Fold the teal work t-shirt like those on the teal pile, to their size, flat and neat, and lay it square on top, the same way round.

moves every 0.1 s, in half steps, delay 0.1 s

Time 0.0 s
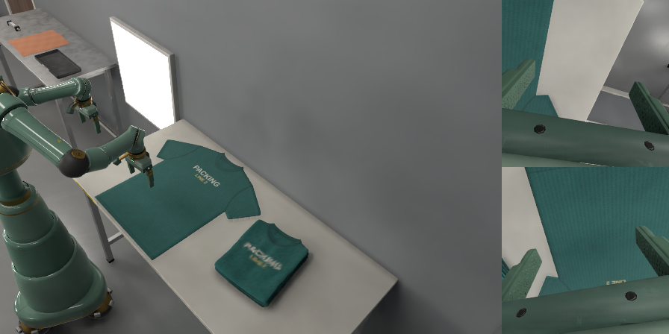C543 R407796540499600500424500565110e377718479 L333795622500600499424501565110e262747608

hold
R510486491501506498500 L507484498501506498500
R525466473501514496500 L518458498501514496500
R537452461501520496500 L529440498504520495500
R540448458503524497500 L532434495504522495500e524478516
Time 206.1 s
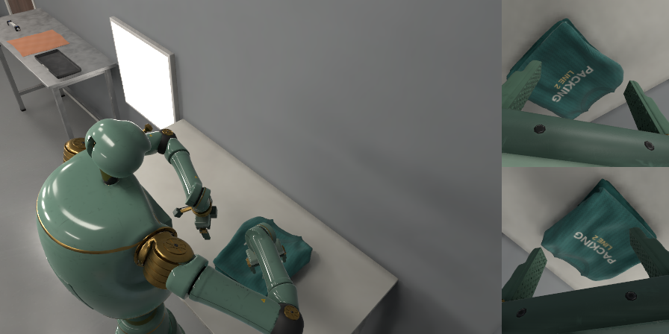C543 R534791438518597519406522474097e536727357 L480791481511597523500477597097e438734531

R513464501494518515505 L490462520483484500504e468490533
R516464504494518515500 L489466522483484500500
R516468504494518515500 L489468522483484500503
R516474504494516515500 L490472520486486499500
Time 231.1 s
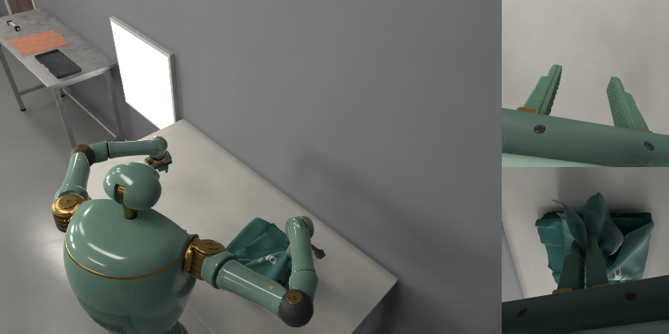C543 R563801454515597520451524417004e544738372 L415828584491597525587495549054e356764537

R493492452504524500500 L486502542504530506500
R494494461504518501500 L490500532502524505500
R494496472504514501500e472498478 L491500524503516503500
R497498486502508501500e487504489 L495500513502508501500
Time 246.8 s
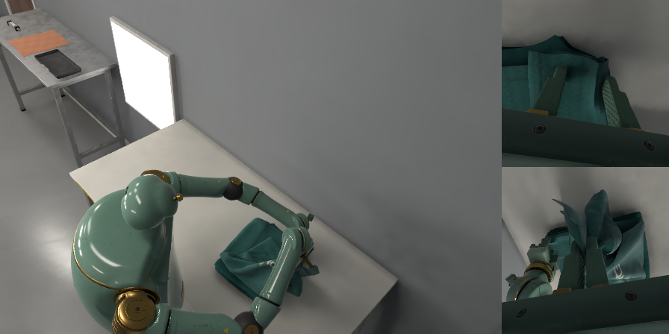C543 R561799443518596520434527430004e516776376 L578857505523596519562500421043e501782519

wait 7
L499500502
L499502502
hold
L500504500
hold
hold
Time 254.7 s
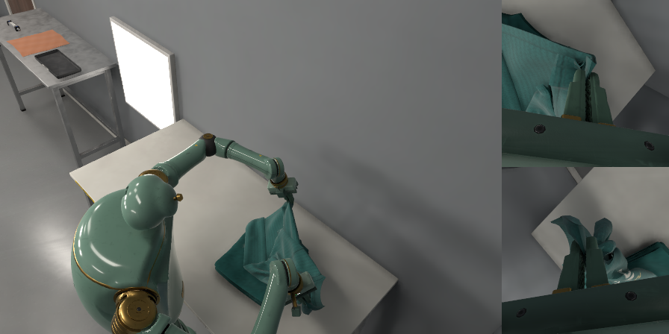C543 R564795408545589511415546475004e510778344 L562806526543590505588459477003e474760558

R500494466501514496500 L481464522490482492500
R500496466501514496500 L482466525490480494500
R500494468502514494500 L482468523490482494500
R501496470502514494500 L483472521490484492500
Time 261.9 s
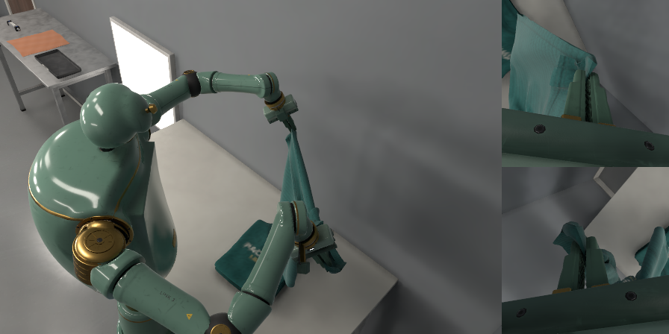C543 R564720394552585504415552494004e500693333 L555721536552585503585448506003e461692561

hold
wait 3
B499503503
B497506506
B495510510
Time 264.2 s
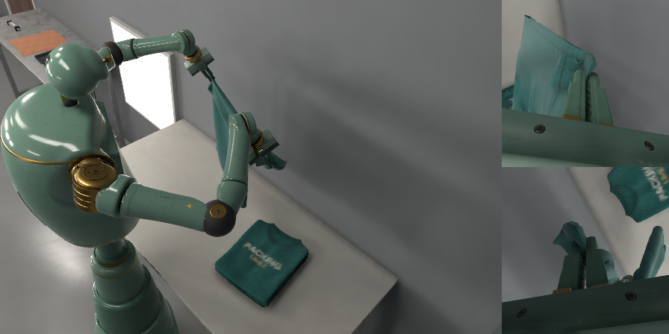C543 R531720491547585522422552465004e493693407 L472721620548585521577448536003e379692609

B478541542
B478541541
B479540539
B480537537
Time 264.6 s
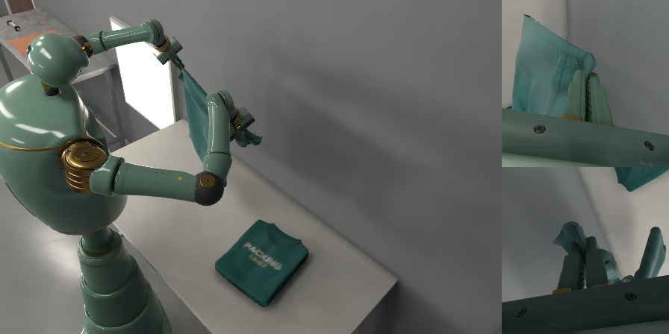C543 R512720520545585527427552456004e484693432 L438721641545585527572448545003e347692619

B481535536
B483533534
B484531531
B485529528
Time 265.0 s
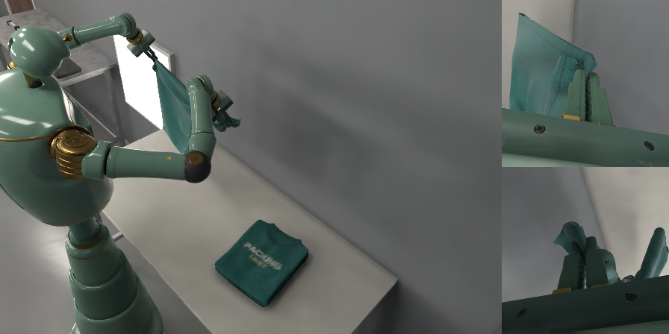C543 R493720542542585532432552449004e475693453 L408721655542585531567448552003e319692624

B487526525
B489522522
B490518519
B492515515
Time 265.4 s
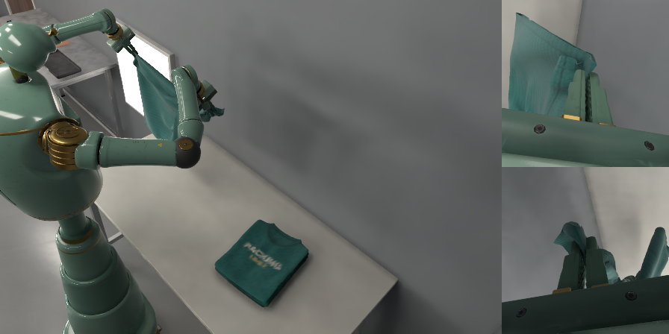C543 R479720557539585534436552444004e467693467 L386721663540585534564448557003e298692626

B495511511
B497507507
hold
hold
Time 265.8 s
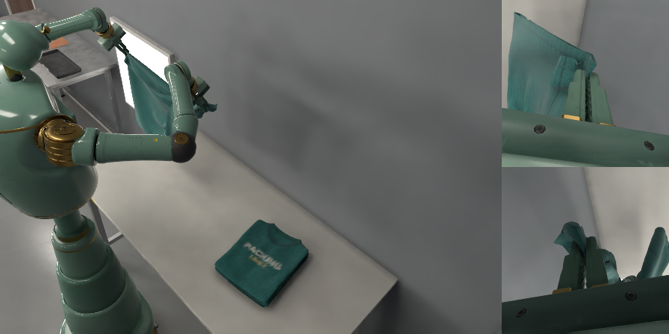C543 R473720562538585536438552442004e463693473 L377721666539585535562448559003e289692626

hold
hold
hold
hold
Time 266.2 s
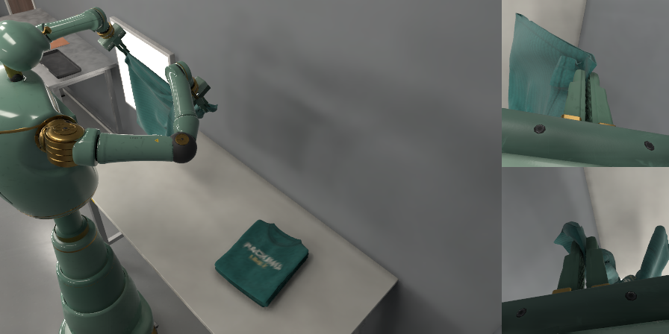C543 R474720562538585536437552442004e463693473 L377721665538585535562448559003e289692626

hold
hold
hold
hold
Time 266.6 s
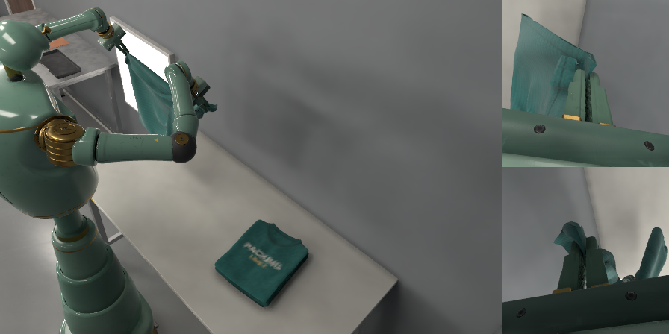C543 R474720562538585536437552442004e463693473 L377721666538585535562448559003e289692626

hold
hold
hold
hold
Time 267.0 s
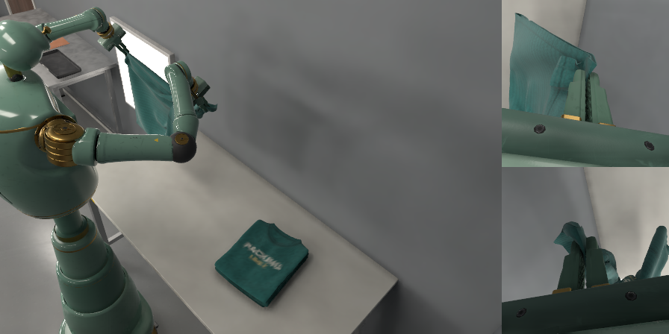C543 R474720562538585536437552442004e463693473 L377721666538585535562448559003e289692626

hold
hold
hold
hold
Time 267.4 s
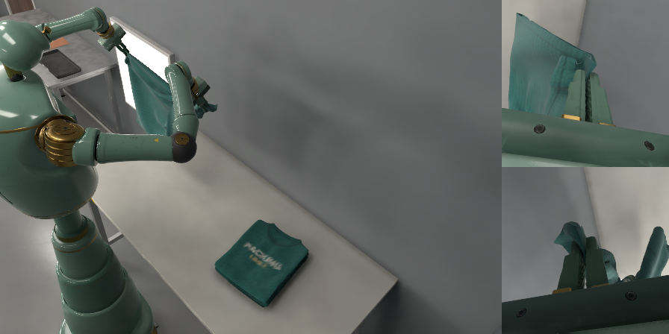C543 R474720562538585536437552442004e463693473 L377721665538585535562448559003e289692626

hold
hold
hold
hold
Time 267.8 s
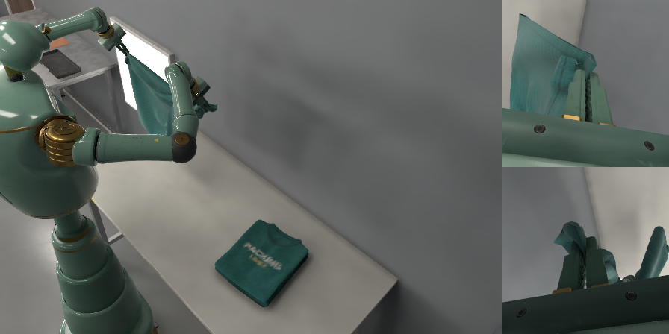C543 R474720562538585536437552442004e463693473 L377721666538585535562448559003e289692626

hold
hold
hold
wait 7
R498498499502500501500
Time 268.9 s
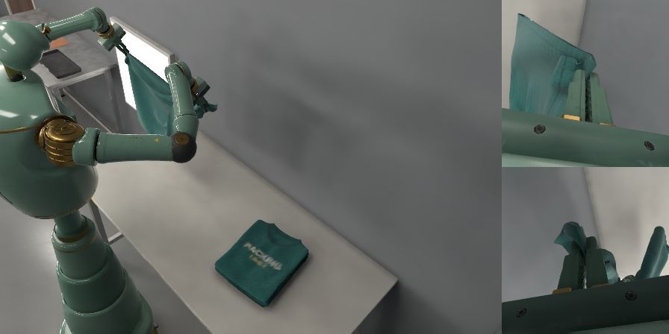C543 R474720562538585536437552442004e463693473 L377721666538585535562448559003e289692626

R498498499504498500500
R501500498507494498500
R501500498512490496500
R500498500517488496500
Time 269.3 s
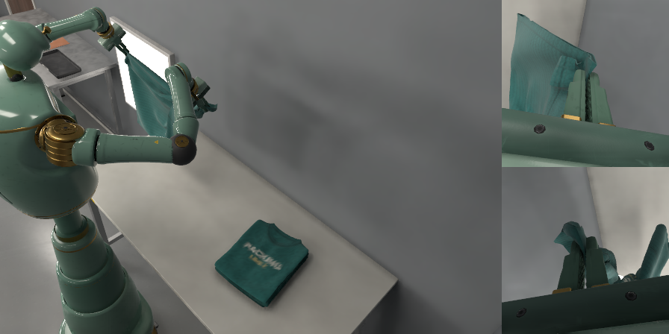C543 R474720562537584540439555443004e463694472 L377721666538585535562448559003e289692626

R498496499520484497500
R497498501525482497500
R499498502527480496500
R500498500530478495500
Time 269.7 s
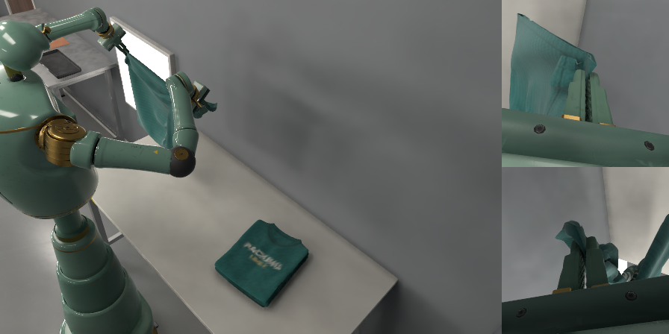C543 R473720563534575556447565446004e462699464 L377721666538585535562448559003e289692626

R500496500530478495500
R498496499530478495500
R497496501532478495500
R497496501530478495500
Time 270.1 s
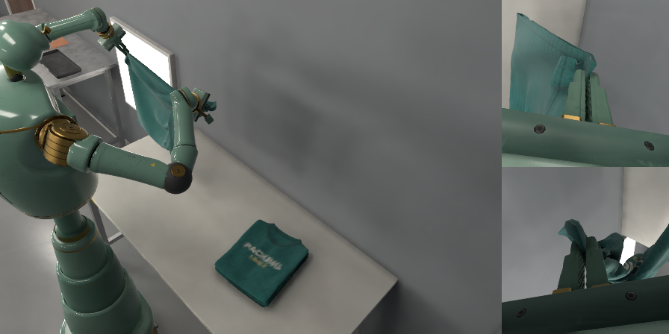C543 R473720563526561575457577453004e461705453 L377721665538585535562448559003e289692626

R497496501529478496500
R498496499527480496500
R500496500525484497500
R500496500519486496500
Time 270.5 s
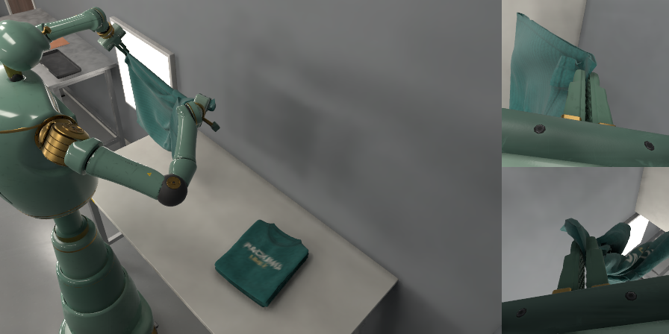C543 R473719563516544589465586463004e458709445 L377721665538585535562448559003e289692626

R498498499516488498500
R498498499511492498500
R501498498507496498500
hold
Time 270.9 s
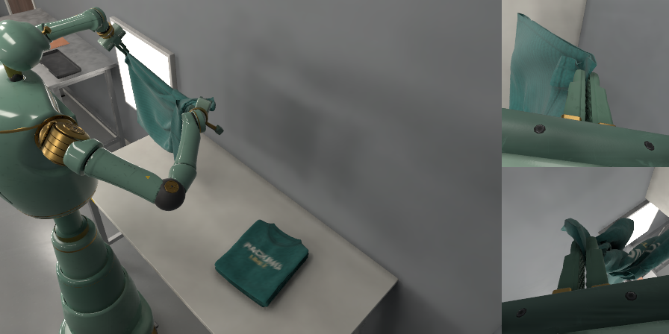C543 R473719564510535593469590470004e457710442 L377721665538585535562448559003e289692626

hold
hold
hold
R498498499501498496500
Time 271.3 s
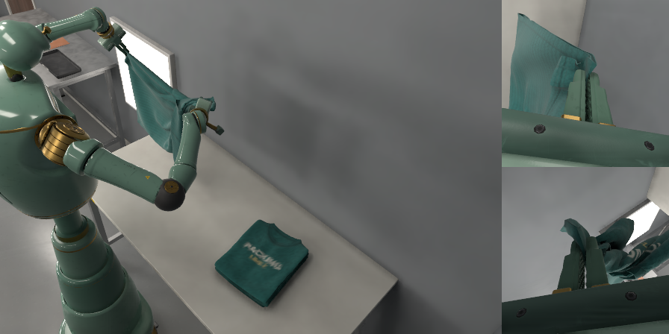C543 R473719563509534593469590470004e457710441 L377721665538585535562448559003e289692626

R498498499501498492500
R498500499499496487500
R498500499498492478500
R501498498497488469500
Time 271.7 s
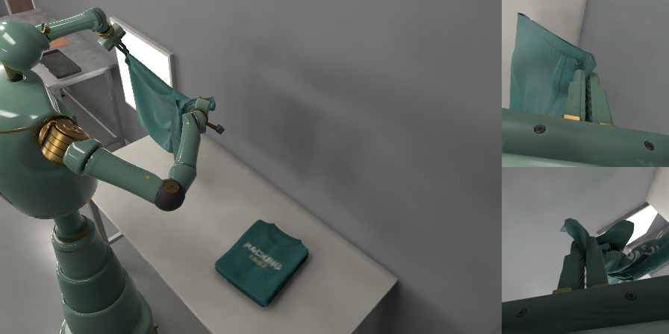C543 R473719564509534594477592469004e457710441 L377721665538585535562448559003e289692626

R501498498497486463500
R499498497496484455500
R499498497494482448500
R498498499493480441500
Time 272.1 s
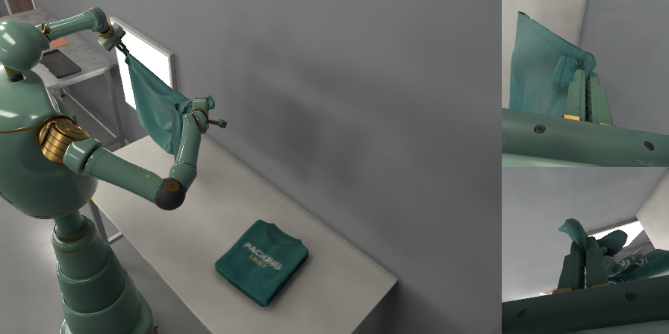C543 R473719563509534594507594466004e457709441 L377721665538585535562448559003e289692626

R498498499493478435500
R498500499493474429500
R501498498493472424500
R501498498491472419500
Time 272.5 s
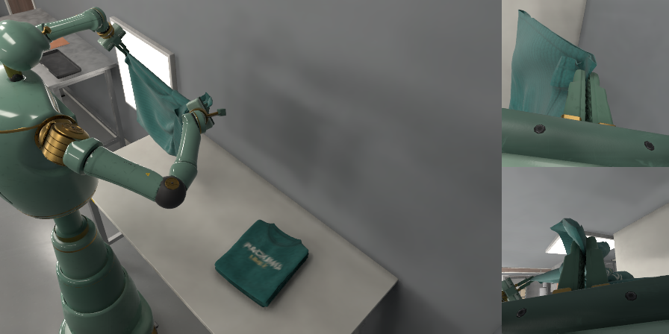C543 R473719564509534594555577467004e458707441 L377721666538585535562448559003e289692626

R501498498490470415500
R499500497490468410500
R499498497492468411500
R498498499492474426500
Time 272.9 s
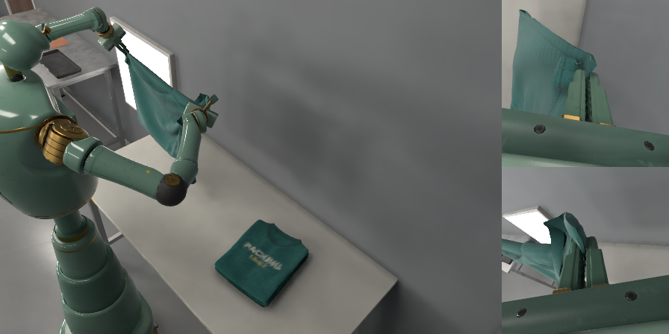C543 R473719564509534594594528481004e458704440 L377721665538585535562448559003e289692626

R500498500494480444500
R501500498494484455500
R499500497495484457500e507464498
R498498499495484453500
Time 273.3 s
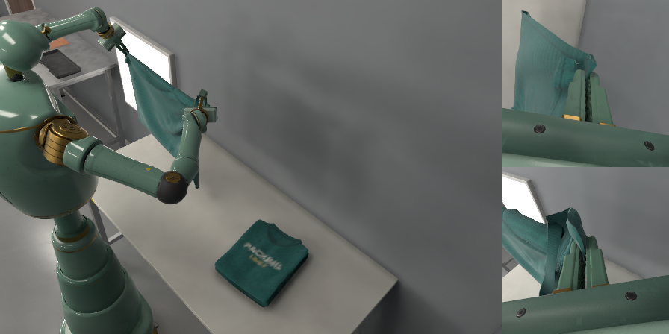C543 R473719564509534594599488495004e459701440 L377721665538585535562448559003e289692626

R501496498495482447500
R499498497493480441500
R501498496493478435500
R499500497490472421500
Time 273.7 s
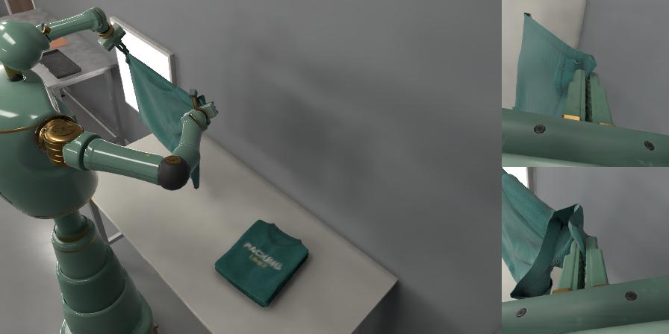C543 R473719564509533594587451509004e461688441 L377721665539585535562448559003e289692626

R501500498488468409500
R501498498488468403500
R501500498490468406500
R499498497491468408500
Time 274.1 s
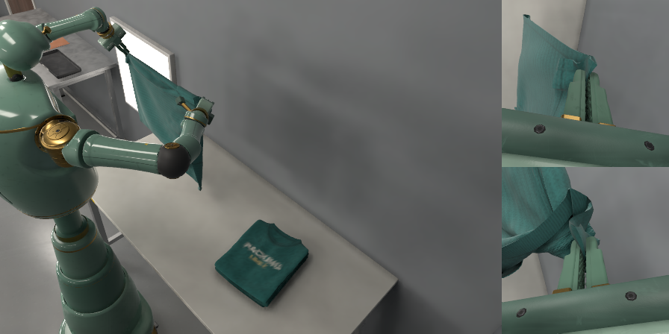C543 R473719564509534594536411528004e462679443 L377721665539585535562448559003e289692626

R499498497491470413500
R501498498491472417500
R501498498492474422500
R500498500492476426500
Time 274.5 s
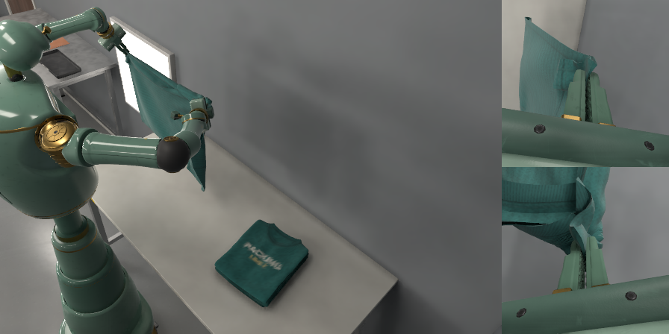C543 R473719564509533594473410535004e462674444 L377721665539585535562448559003e289692626

R500498500493476431500
R501498498492480437500
R501498498494482444500
R498498499495484453500
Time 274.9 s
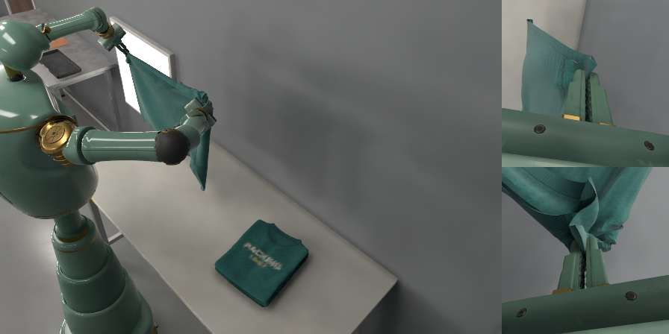C543 R473719564509534594429436530004e461669446 L377721665539585535562448559003e289692626

R500500500496486460500
R500498500497490469500
R501498498497492475500
R499498497498494482500
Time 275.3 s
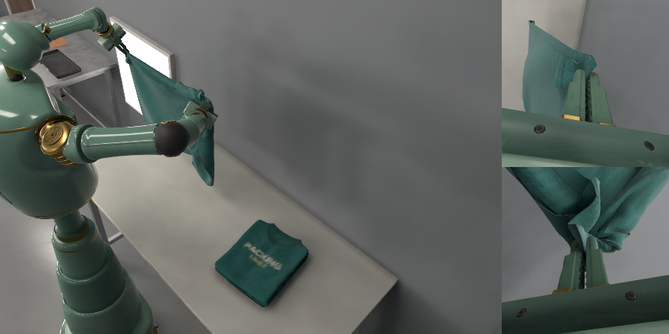C543 R473719564509534594413458524004e461665449 L377721666538585535562448559003e289692626

R499498497500496489500
hold
hold
hold
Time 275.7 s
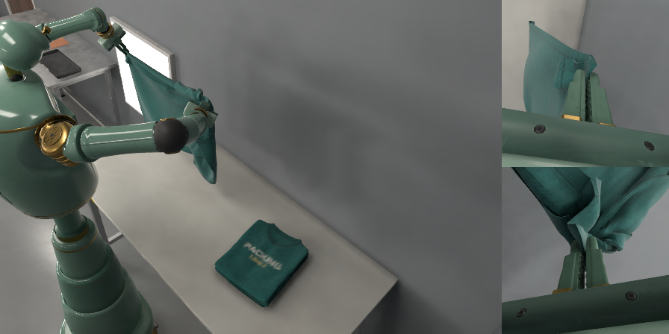C543 R473719563509534594409464521004e460663450 L377721665538585535562448559003e289692626

R500500500
hold
hold
hold
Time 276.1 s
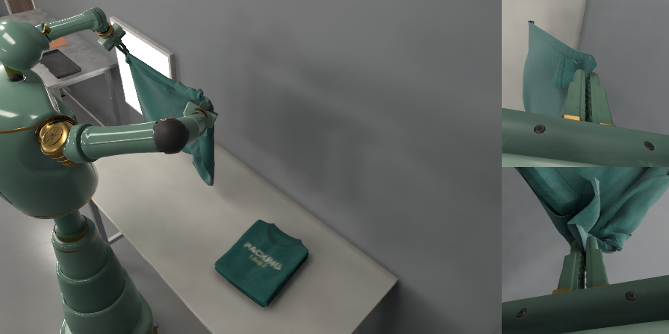C543 R473719564509534594409463522004e460663450 L377721666538585535562448559003e289692626

hold
hold
hold
hold
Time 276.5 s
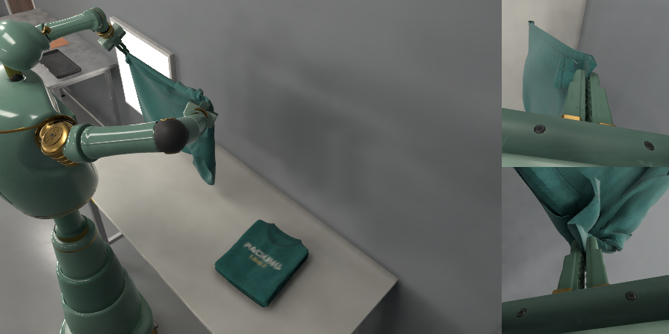C543 R473719564509534594409463522004e460663450 L377721665538585535562448559003e289692626

hold
hold
hold
hold
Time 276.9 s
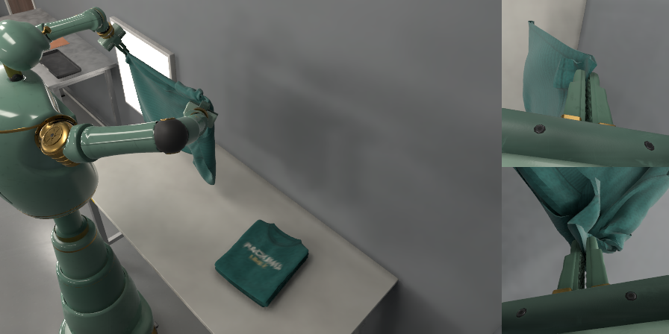C543 R473719564509534594409463522004e460663450 L377721665538585535562448559003e289692626

hold
hold
hold
hold
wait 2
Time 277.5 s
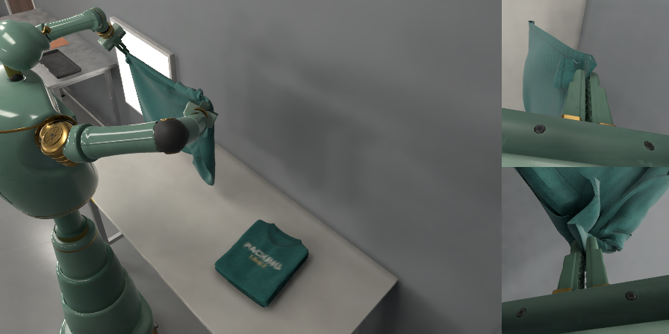C543 R473719564509534594409463522004e460663450 L377721665538585535562448559003e289692626

hold
hold
R509498504501502498500 L508498507503500497500
R521498512501504498500 L517498517507500494500
R534500522 L528500528511498489500
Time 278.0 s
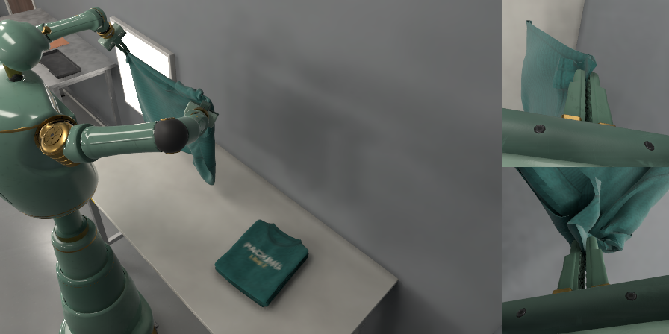C543 R474719564510533594409464522004e460663450 L378721666540584536561446558003e289692626

R545504528500506500500 L534502535513498488500
R550506530501508498500 L539502539514498486500
R550506532 L539504539515500484500
R548506532501506498500 L536506540515500482500
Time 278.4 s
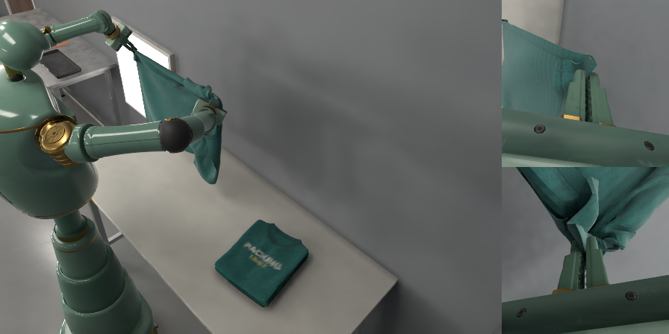C543 R483720571513533593410464525004e462667455 L386722674546578543556437554003e293695626

R551510529501508498500e507532533 L535506537517498485500
R550510530501508496500e505530532 L533508536517498485500
R550514530501508498500e506538534 L535510537517498485500
R551516529503508499500e500526543 L535514537515498484500
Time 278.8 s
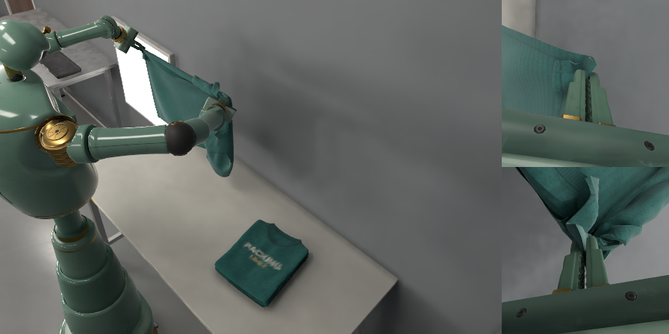C543 R492723578517533593411465529004e463675462 L393724681553567551549426547003e297699626

R551520529502508501500e497506557 L535516537514498486500
R549524528502508501500 L534522535513500488500
R546528526500508500500 L532528534511500489500
R542532525500508500500 L530530533511500489500
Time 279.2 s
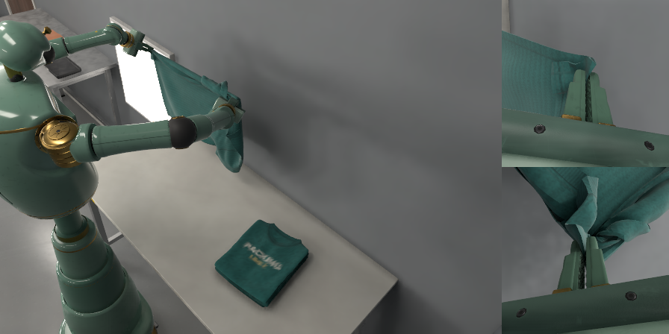C543 R502728584522532592413464533004e463678472 L401728689559558556542418540003e303703625

R539534522500508500500 L527532530510498491500
R532528517 L521528523509498493500
R523522511502506501500 L515520517507498494500
R516510504 L505510510
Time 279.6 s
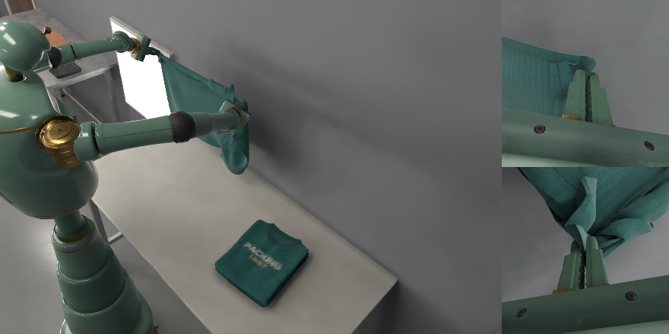C543 R508734589524532591414464536004e461682483 L407735694562551559537414535003e310707624

R507502498
hold
hold
hold
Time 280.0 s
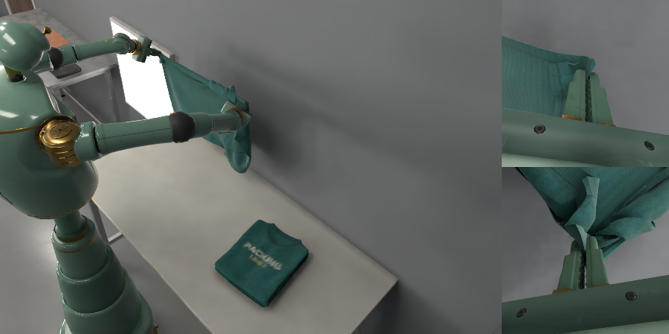C543 R509735589525532591415463537004e460683485 L408736695562550560536413535003e312708623

R499506491 L489508500
R495516485498502499500 L483518495
R489528479497502501500 L477530489
R482538474 L472536483499498502500
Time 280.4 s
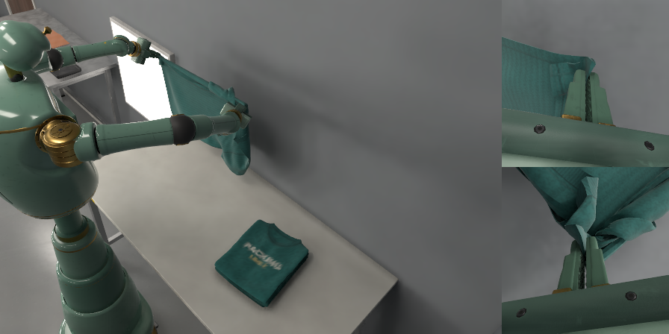C543 R508738588526533591415463537004e461684484 L406738694562550560536413535003e310709623

R478550468497502503500 L469548475
R473556466494502504500 L464556471497500503500
R470560462493500506500e504544457 L461560468497500503500
R466560461495500507500e501542458 L457558468497500503500
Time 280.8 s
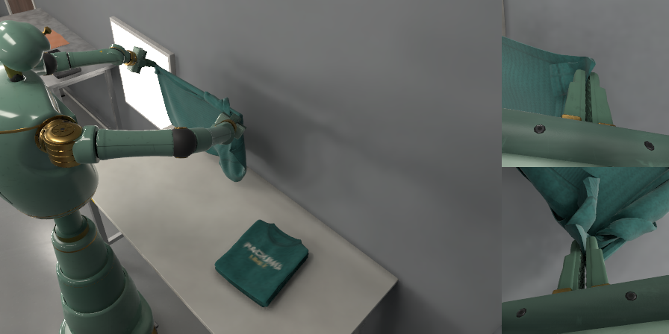C543 R502748583525536590416462539004e462691477 L400749688562552559538415536003e304714622

R465560458495502507500e501528464 L457558466498498506500
R463558458494502504500e502508477 L455558465496498505500
R463558458493502506500e502496488 L456556464496498505500
R463556458493500506500e501498486 L456556464496500505500
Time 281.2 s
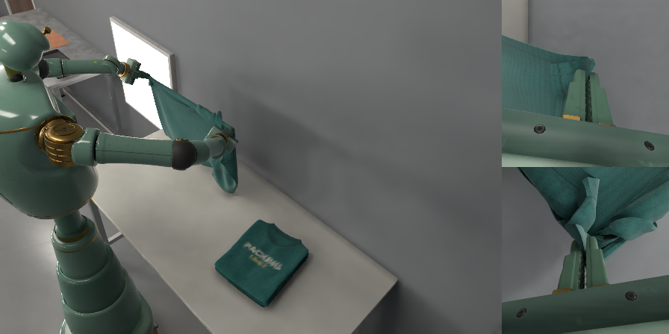C543 R494761575523541588417460540004e462697470 L392761681560555558540417539003e295718620

R463558458493500506500e501506487 L454558463496500505500
R464558456493502506500 L454556463496500505500
R464556456493502506500 L454554463496498505500
R464558456493502506500 L456556464496498505500
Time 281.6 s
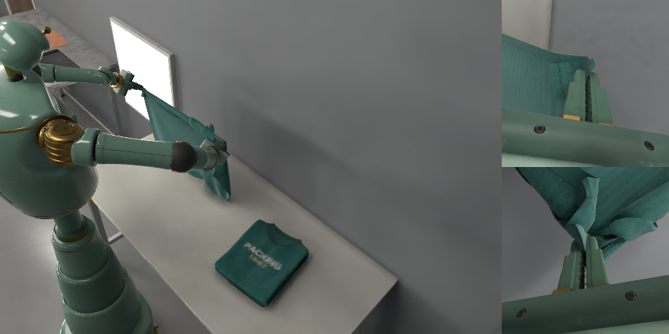C543 R486772567521546586419458542004e463697468 L384773673559559555542419541003e288721617

R461560457493502506500 L456558464496498505500
R461556457495502507500 L456556464496500505500
R461556457495502507500 L454554463496500505500
R462558455493502506500 L454556463498498506500
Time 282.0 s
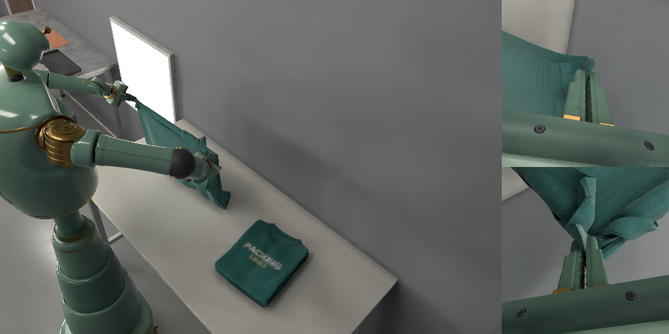C543 R478784559519550585421456544004e462701465 L376785665557563553545422544003e281724613

R461558457494502504500 L454556463498498506500
R461558457494500504500 L455556461496498505500
R462556455493500506500 L456554464496500505500
R462556455495502507500 L456556464496500505500
